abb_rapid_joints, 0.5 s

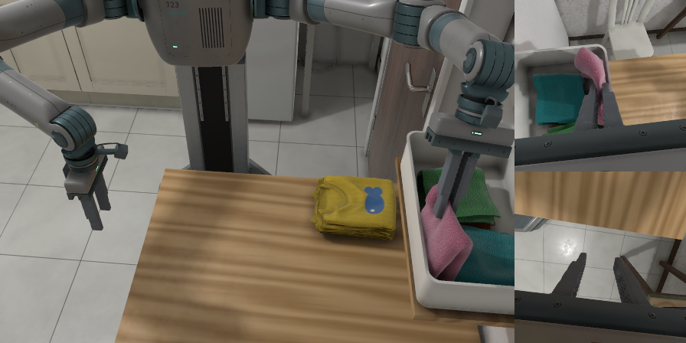R joints 106 35 -111 99 97 -75 -25, 642 -190 217, 7 0 -100, 100 -7 7, 51. L joints 110 45 -88 45 98 -85 -1, 810 508 457, 43 -16 -89, -8 -99 14, 9. Torso joints 725. Base. Camera 1388 198 1184, -68 -2 -74, -2 100 -1
T_ROB_R: MoveAbsJ [105.5,35.1,-110.5,98.9,97.4,-75.0,-25.0], vmax, fine, tool0;
T_ROB_R: g_MoveTo 50.6;
T_ROB_L: MoveAbsJ [109.7,44.6,-88.3,45.0,98.0,-85.1,-1.0], vmax, fine, tool0;
T_ROB_L: g_MoveTo 9.0;
Set_torso [725.2];
Set_base [0.0,0.0,0.0];

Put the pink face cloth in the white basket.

T_ROB_L: MoveAbsJ [108.2,45.1,-88.4,42.8,96.3,-83.9,-4.6], vmax, fine, tool0;
T_ROB_L: g_MoveTo 4.3;
